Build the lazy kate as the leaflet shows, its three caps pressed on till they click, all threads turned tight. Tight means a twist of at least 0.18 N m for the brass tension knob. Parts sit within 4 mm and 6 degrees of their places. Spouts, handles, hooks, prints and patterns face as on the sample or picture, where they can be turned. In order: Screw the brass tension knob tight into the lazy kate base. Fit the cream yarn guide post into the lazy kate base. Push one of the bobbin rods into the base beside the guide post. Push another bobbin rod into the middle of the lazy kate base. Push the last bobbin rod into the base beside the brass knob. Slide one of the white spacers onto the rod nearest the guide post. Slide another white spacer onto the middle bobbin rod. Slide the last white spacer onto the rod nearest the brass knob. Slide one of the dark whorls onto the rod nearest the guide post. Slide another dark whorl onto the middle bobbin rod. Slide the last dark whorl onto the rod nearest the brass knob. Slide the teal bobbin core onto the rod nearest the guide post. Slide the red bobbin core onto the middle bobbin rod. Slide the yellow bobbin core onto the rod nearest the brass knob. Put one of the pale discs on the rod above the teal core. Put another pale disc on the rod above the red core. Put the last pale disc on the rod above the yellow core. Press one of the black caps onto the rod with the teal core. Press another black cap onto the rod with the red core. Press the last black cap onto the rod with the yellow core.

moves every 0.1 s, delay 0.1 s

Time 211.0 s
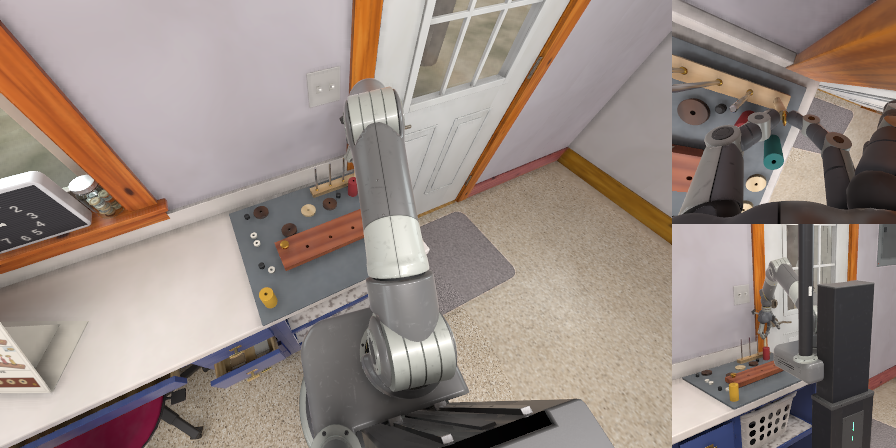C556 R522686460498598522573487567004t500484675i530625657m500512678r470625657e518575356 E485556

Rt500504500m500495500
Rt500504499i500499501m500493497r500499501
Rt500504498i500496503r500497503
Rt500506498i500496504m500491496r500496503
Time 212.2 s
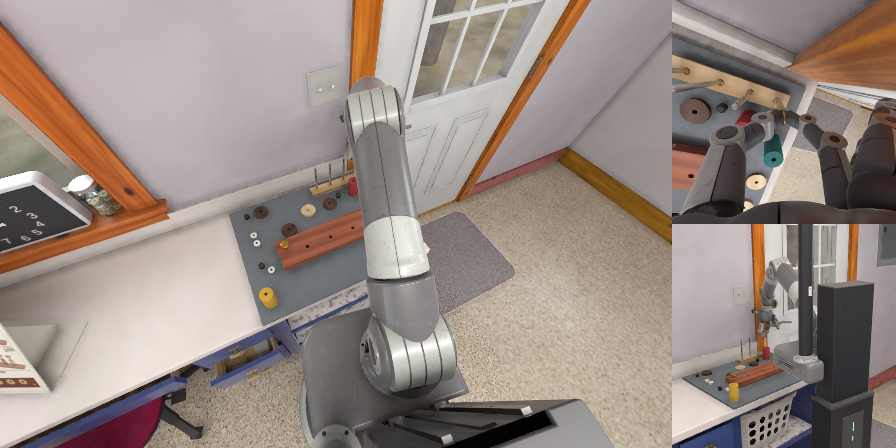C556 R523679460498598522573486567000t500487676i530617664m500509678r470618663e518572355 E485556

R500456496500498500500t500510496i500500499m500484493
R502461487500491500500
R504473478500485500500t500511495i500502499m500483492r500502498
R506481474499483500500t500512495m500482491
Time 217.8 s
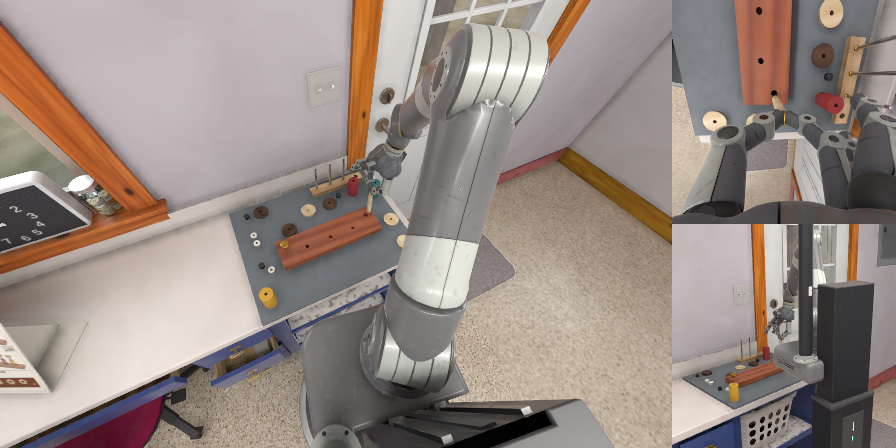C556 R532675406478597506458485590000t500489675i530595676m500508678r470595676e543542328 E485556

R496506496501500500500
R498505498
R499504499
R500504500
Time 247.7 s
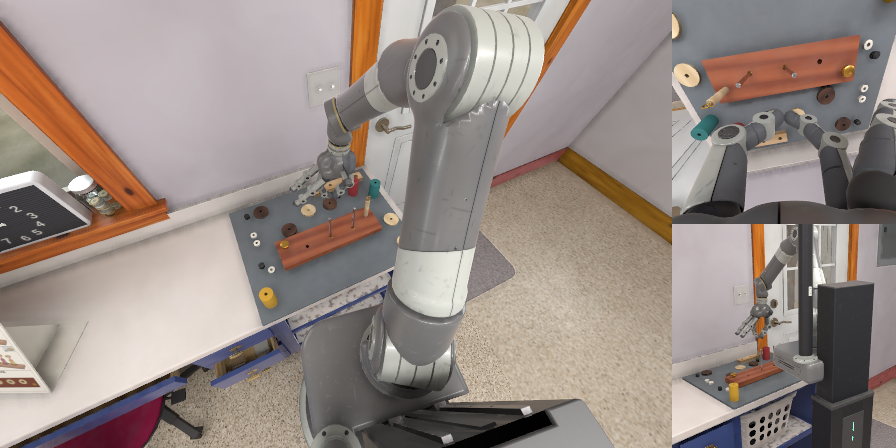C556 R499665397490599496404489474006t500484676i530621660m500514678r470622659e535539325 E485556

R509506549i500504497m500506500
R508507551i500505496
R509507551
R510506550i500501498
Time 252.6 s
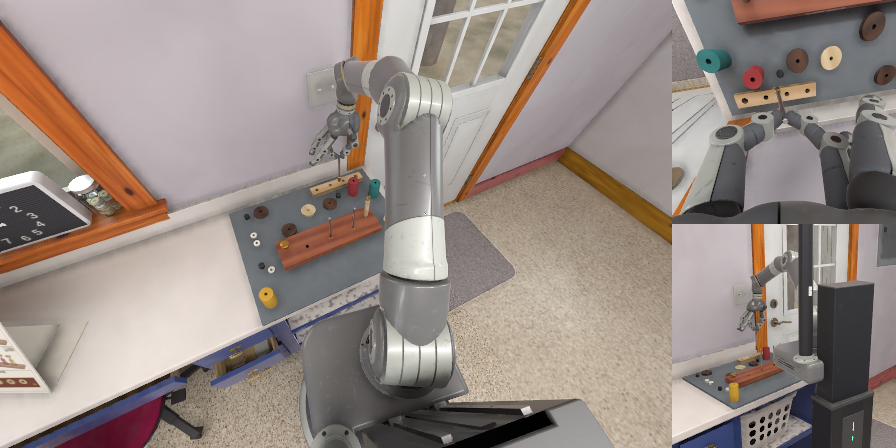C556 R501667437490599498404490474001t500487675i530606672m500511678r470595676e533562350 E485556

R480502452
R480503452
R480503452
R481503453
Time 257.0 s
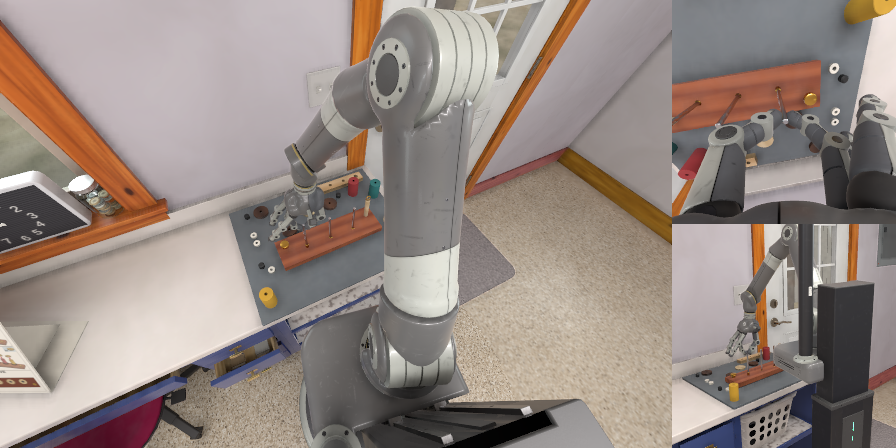C556 R474678370489599498404489474004t500486675i530605672m500513678r470595676e524536320 E485556

R500500500t500497500i500499501m500502500
R500492500i500499500m500502500
R499484500t500499500
R499484500499500499500t500499500i500508494m500502500r500512494
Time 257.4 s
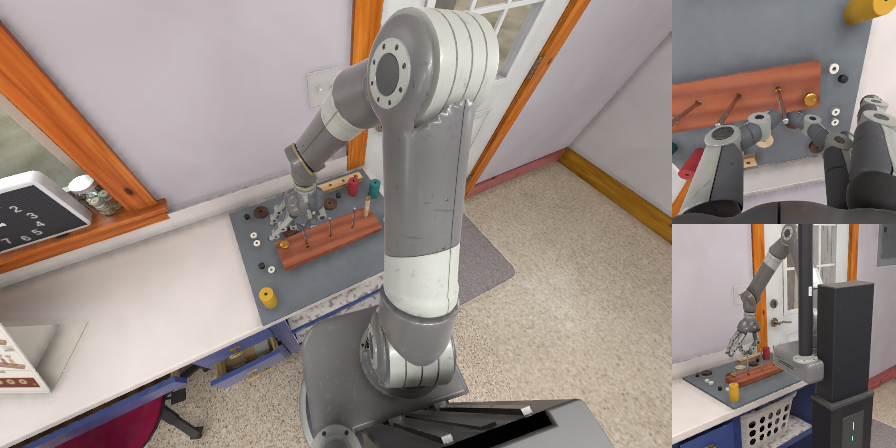C556 R474675370489599498404489474009t500483675i530602674m500516678r470595676e524534318 E485556

R500488500t500498501i500512492r500520489
R500493501i500520486r500520488
Ri500515489r500516489
Ri500508494r500511491
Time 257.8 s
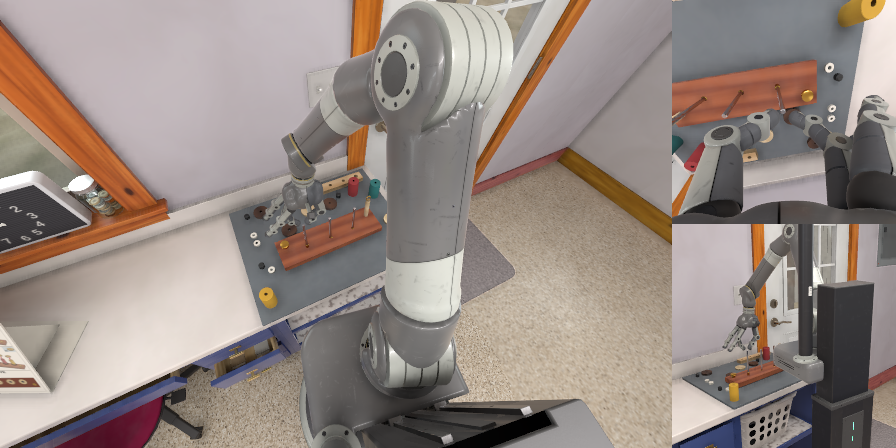C556 R474671370490599497404489474012t500481676i530614666m500517678r470614666e525533316 E485556

Rt500504500i500508493m500496500r500509492
Rt500505500m500495500r500506495
Rt500505500
Rt500505500i500504496m500495500
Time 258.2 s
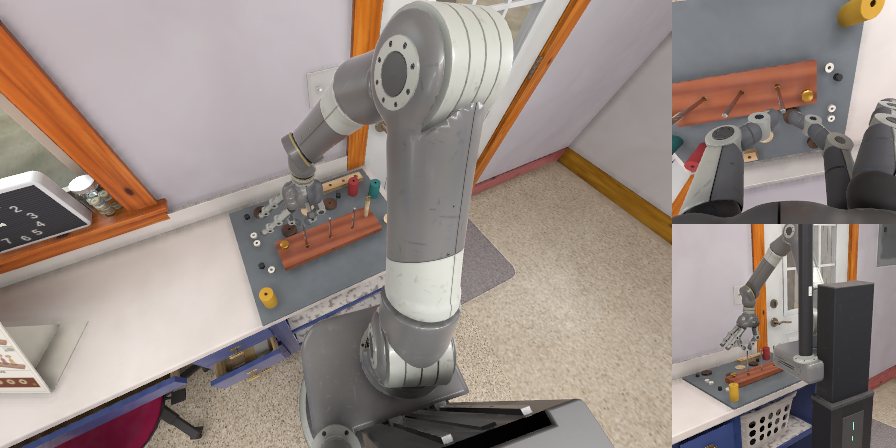C556 R474671370490599497404489474005t500485676i530621660m500513678r470625656e525533316 E485556

Rt500505500m500495500
Rt500505500m500495500
R500501500t500503499m500496498
R500503500t500512495i500501499m500482492r500497503
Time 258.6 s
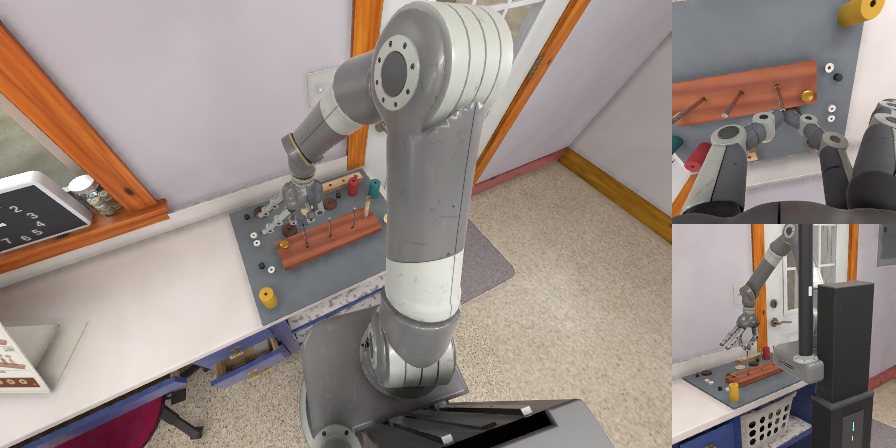C556 R474671370490599497404489474000t500489676i530621661m500510679r470625657e525533316 E485556

R500506500t500515493i500495504m500477488r500492507
R500508500t500509496i500488509m500486494r500492507
R500509499t500501499i500488509m500498499r500492507
R501512498t500503499i500498501m500495498r500492506
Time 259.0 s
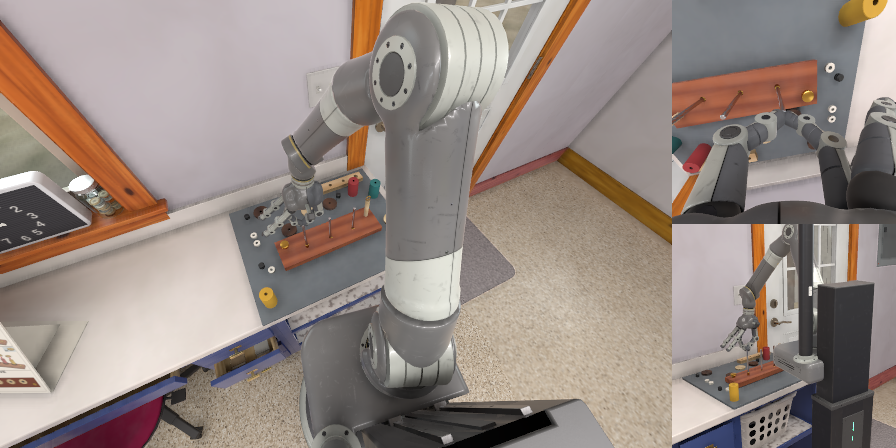C556 R474673370489599497404489474000t500491675i530608670m500508677r470617663e524534318 E485556

R502515498i500507495m500493498r500498501
R502516498i500510492r500502498
R501516498i500511492r500503498
R500515499i500508494r500501499
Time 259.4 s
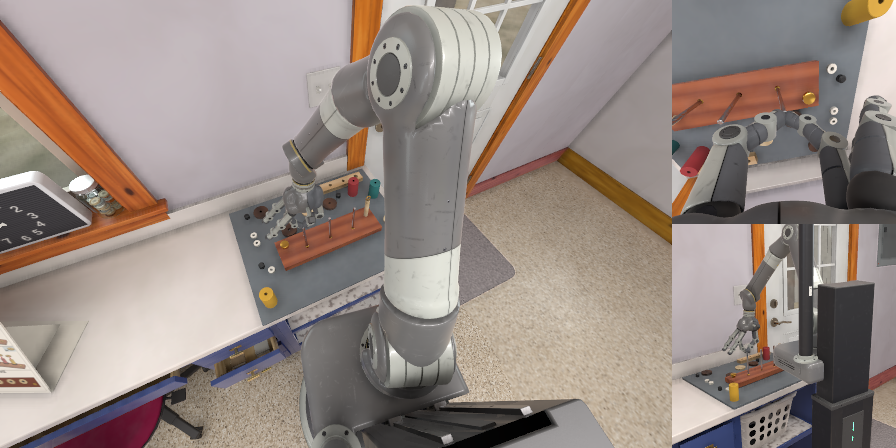C556 R474677370489599497404489474000t500491675i530612667m500508677r470615665e523536320 E485556

R500514500
R501513499i500504496r500502498
Rr500502499
hold
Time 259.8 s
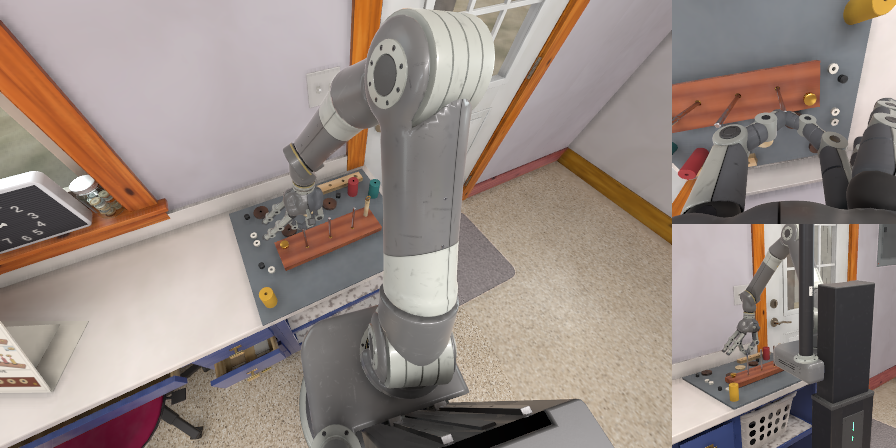C556 R474678370489599498404489474000t500492674i530618663m500508676r470616664e523536321 E485556

hold
R501505498i500505496r500502498
R501497498
R500489499
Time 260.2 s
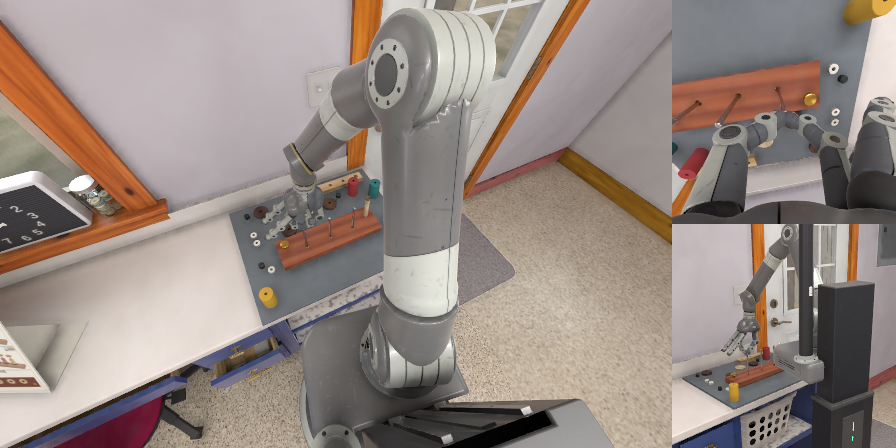C556 R474677370489599497404489474000t500491675i530615665m500508677r470617663e524535320 E485556

R500481499
R501482500t500505498m500492497
R500488500i500502498m500491496r500504497
R499495500t500507497m500489495
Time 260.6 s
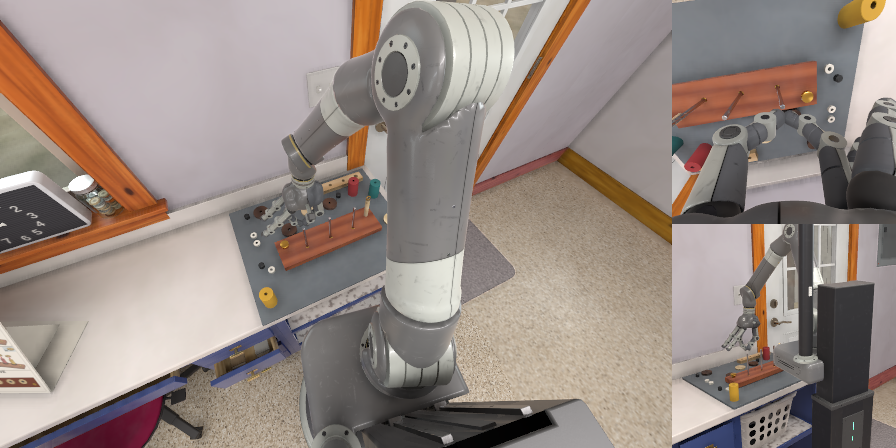C556 R474670369490599497404489474000t500490676i530618663m500509678r470616664e525533315 E485556

Ri500501499m500488495r500503498
Rt500508497m500487494
Rt500509496m500486493r500499500
Rt500506498i500501500m500490496r500496503
Rt500494502i500502498m500503501r500498502
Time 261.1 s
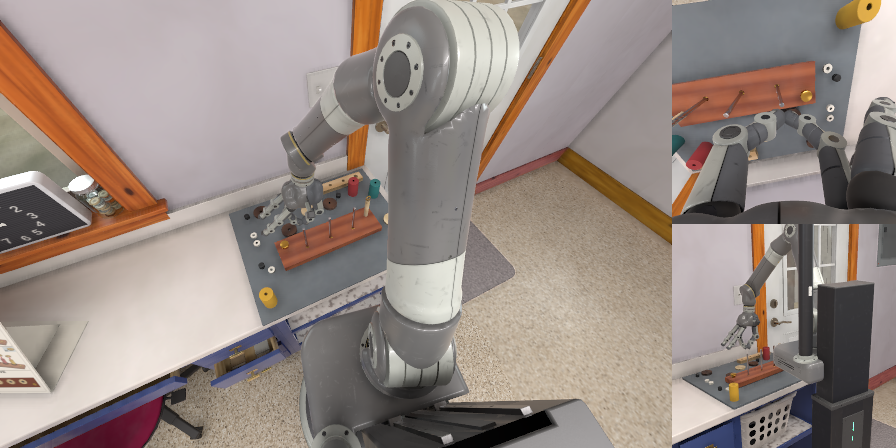C556 R474670369490599497404489474000t500490675i530615665m500508678r470617663e525533315 E485556

Rt500467509i500504496m500531508r500502498
Rt500441508i500507494m500562506r500507495
Rt500427500i500508493m500568501r500508493
Rt500444495
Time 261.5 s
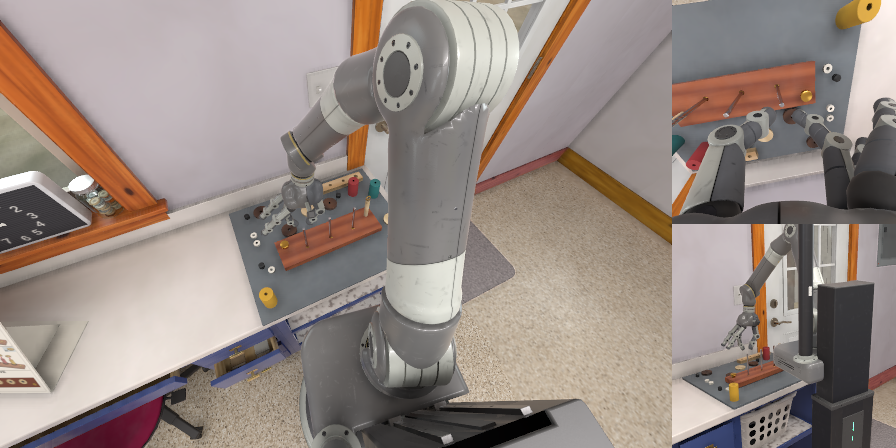C556 R474670369490599497404489474068t500456685i530620661m500547687r470620661e525533315 E485556

Rt500465492m500532492
Rt500482493
hold
R499500500t500499497m500499498
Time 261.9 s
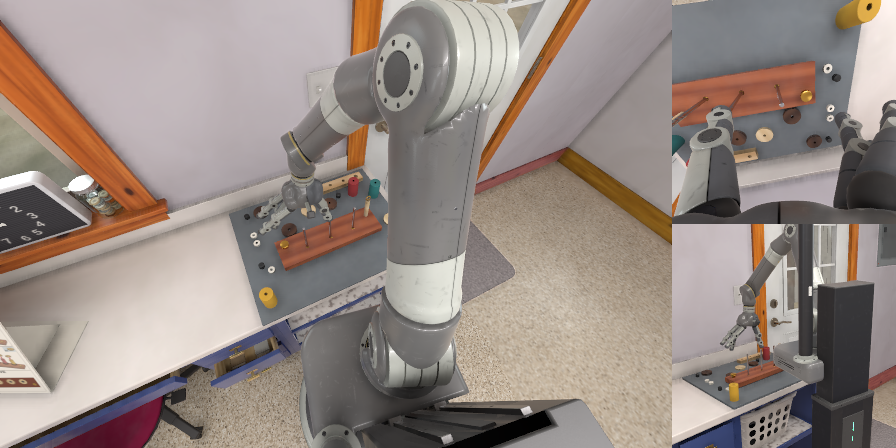C556 R474670369490599497404489474152t500411678i530624657m500589679r470624657e525533315 E485556

R493503501t500509498m500489499
R486506502499500499500t500510499
R482507503498500499500t500511499m500489499
R480508504498500499500t500509500m500489500
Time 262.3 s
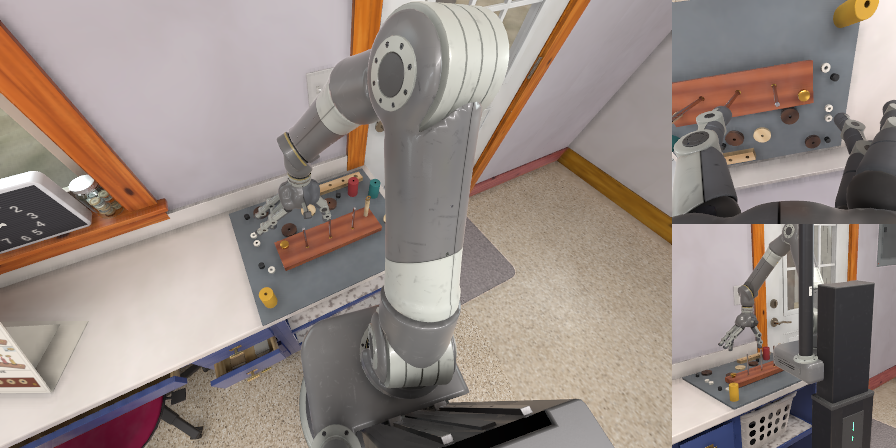C556 R469672370491599495404490474135t500419676i530624657m500578678r470624657e522535318 E485556

R480508503t500508500m500488500
R480509502499500499500t500506500m500488500
R481510503499500499500t500506500m500488500
R482511503499500499500t500506500m500488500
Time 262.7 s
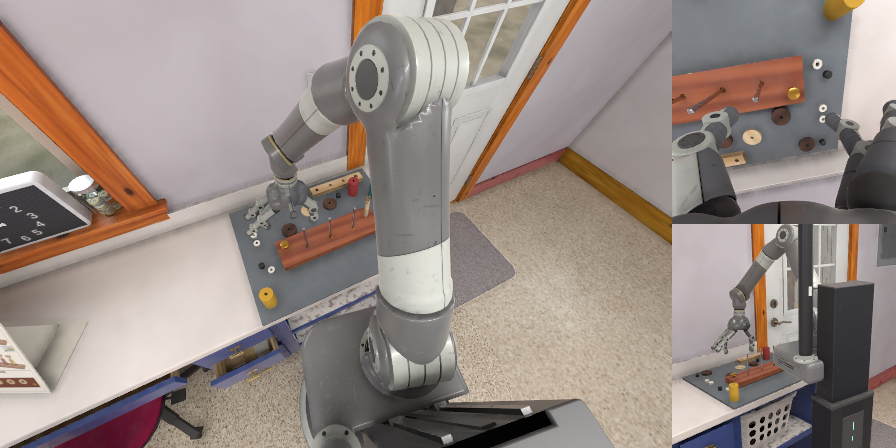C556 R461675371492599493404491475115t500427676i530624657m500565678r470624657e516540325 E485556

R483513503499500499500t500508499m500488500
R484514502499500500500t500508499m500488500
R485515502499500500500t500509500m500488497
R485515502499500500500t500509500m500488492
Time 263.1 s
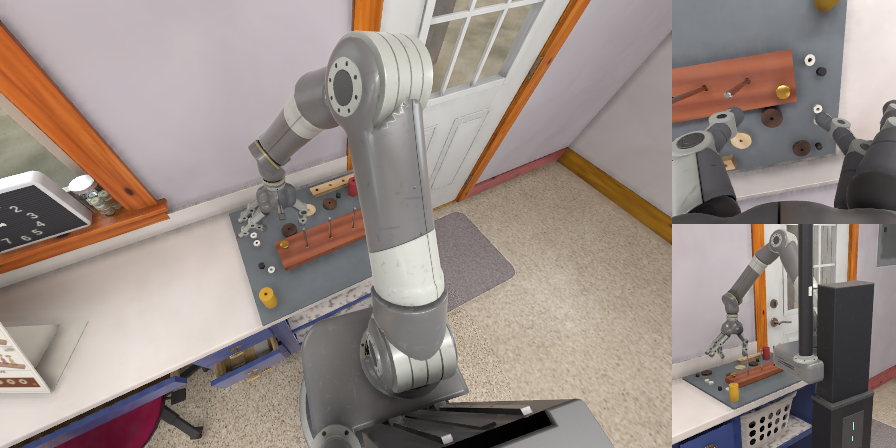C556 R454681372493599491404491475093t500435676i530624657m500551678r470624657e511545331 E485556

R485515502499500500500t500510500m500488486
R485515502499500499500t500510500m500488485
R485516502t500510500m500489490
R485516502499500500500t500510497m500489495
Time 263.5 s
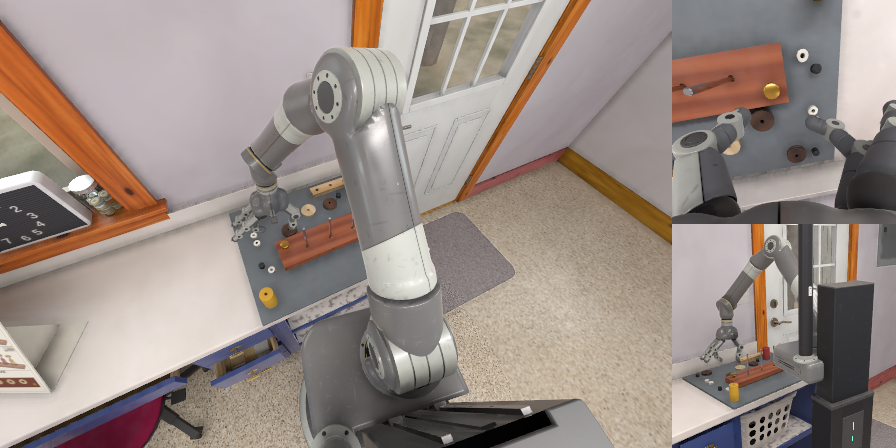C556 R446689373495599489403492475064t500446676i530624657m500533662r470624657e505552336 E485556

R485515502499500500500t500512490m500491498
R485515503499500499500t500512486m500494499
R485515502t500512485m500496500
R485516502499500500500t500511489
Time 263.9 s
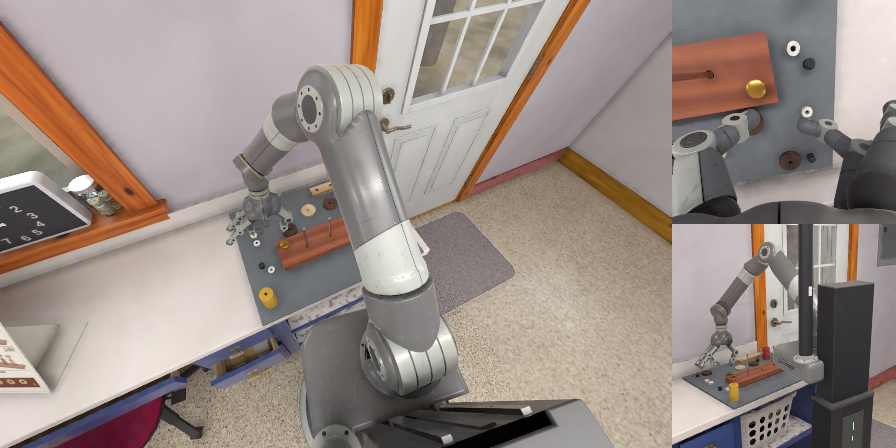C556 R440695374496599487403493475042t500459666i530624657m500525660r470624657e499559340 E485556

R485515502499500500500t500508494m500499500
R485515502499500500500t500507498
R485515502499500500500t500505501
R485516502499500499500t500505501
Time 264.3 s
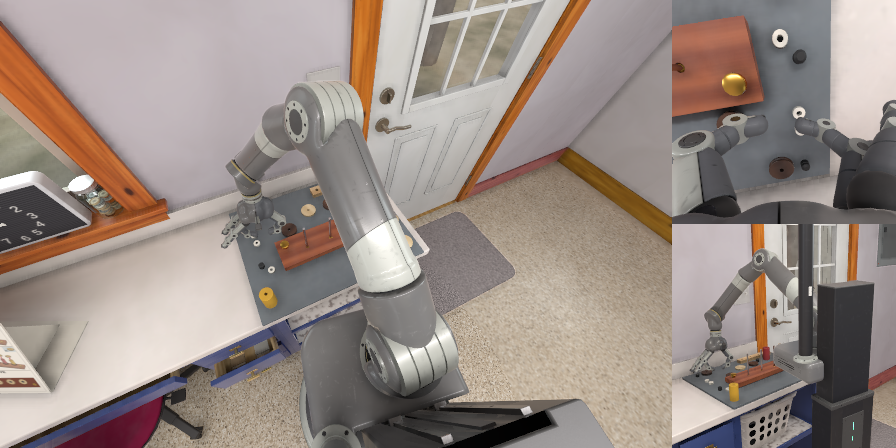C556 R434702375497599485403493476031t500469657i530624657m500524660r470624657e494567344 E485556

R485516502
R485515502499500500500
R488512502
R491510501500499500500
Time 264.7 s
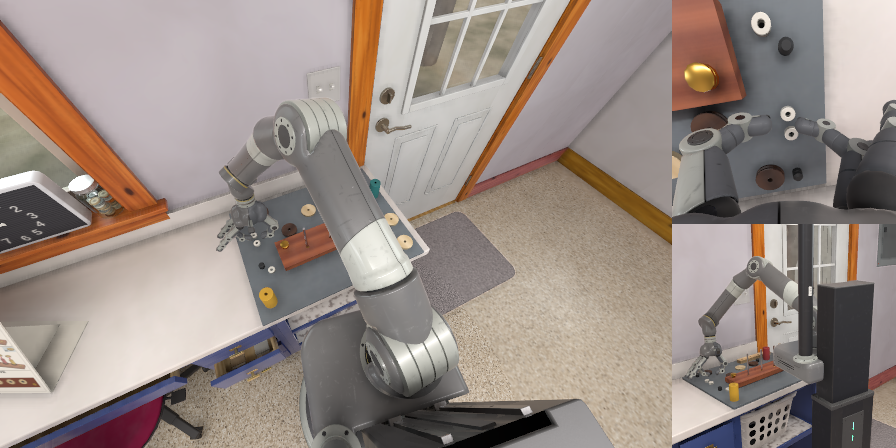C556 R427709376498599483403494476027t500473658i530624657m500524660r470624657e488575346 E485556

R495505500
R498501500500500500500
hold
hold
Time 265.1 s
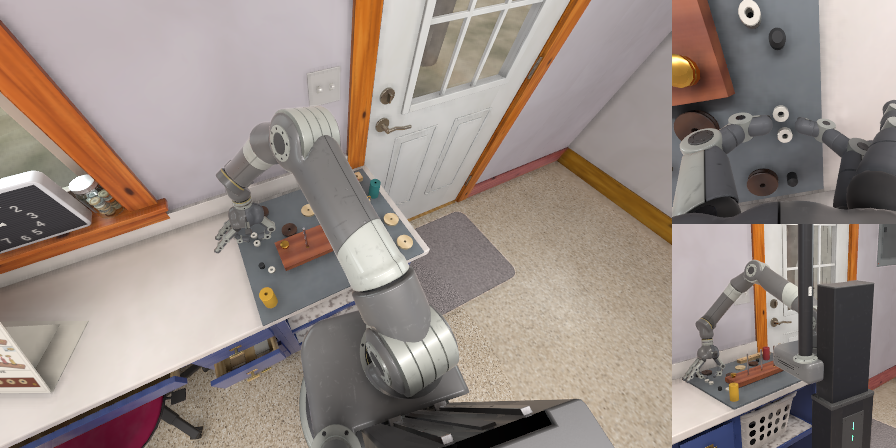C556 R425711376498599483403494475027t500473658i530624657m500524660r470624657e487576346 E485556

hold
R500507500
R500515501
R500516501
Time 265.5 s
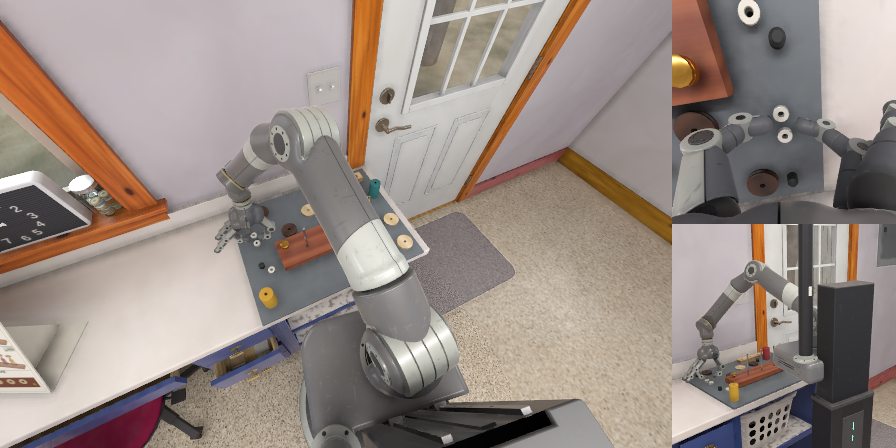C556 R425714376498599483403494475027t500473658i530624657m500524660r470624657e486579347 E485556

R500511501
R501506500
hold
hold
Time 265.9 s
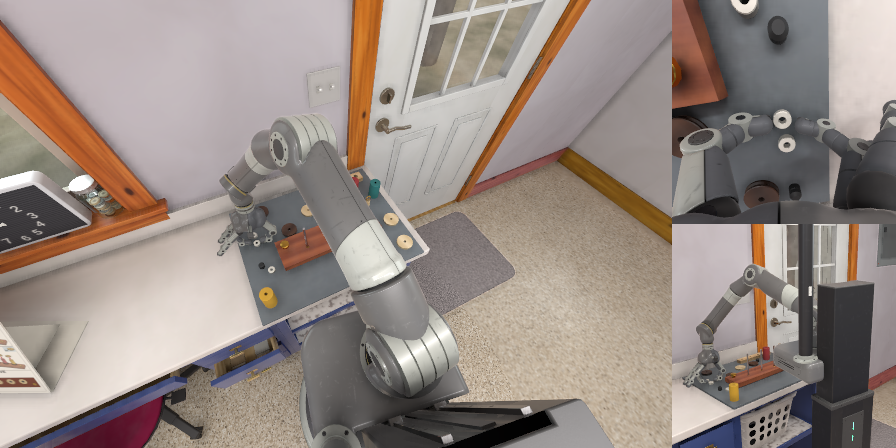C556 R425717376498599483403494475027t500473658i530624657m500524660r470624657e485581348 E485556

Rt500503500m500496500
Rm500495500
Rt500504500m500495500
Rt500504500m500495500
Rt500504500m500495500
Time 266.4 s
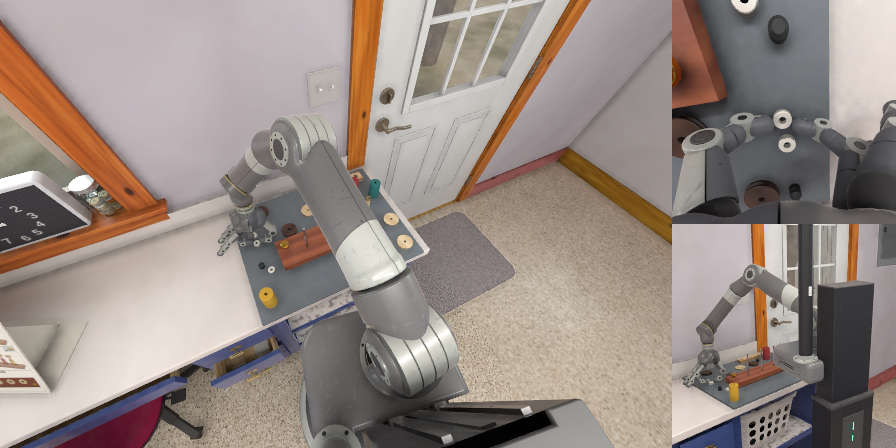C556 R425717376498599483403494475019t500477658i530624657m500519660r470624657e486581348 E485556

Rt500504500m500495500
Rt500500498i500499501m500497498r500499501
Rt500502498i500496504m500495497r500495504
Ri500494505r500493506
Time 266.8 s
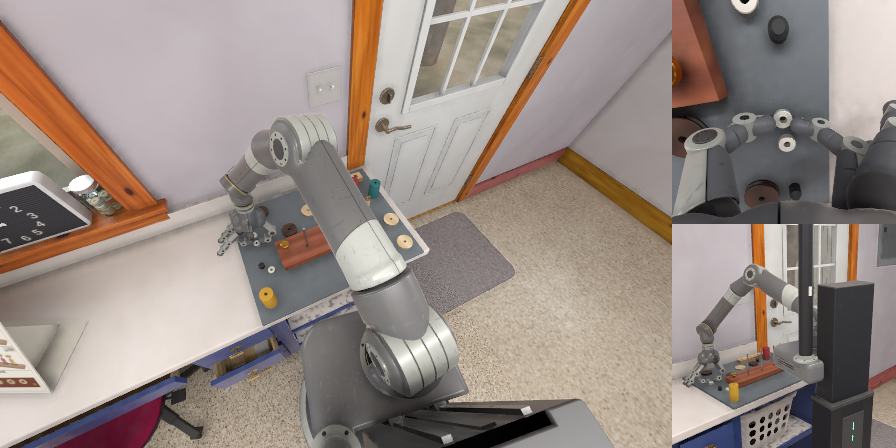C556 R425717376498599483403494475017t500477658i530624658m500517660r470623658e485581348 E485556

Rt500504498i500492506m500494497r500492506
Rt500505498i500492506m500493497r500492506
Ri500492506m500492497r500492506
Rt500506497i500492505m500491496r500492505
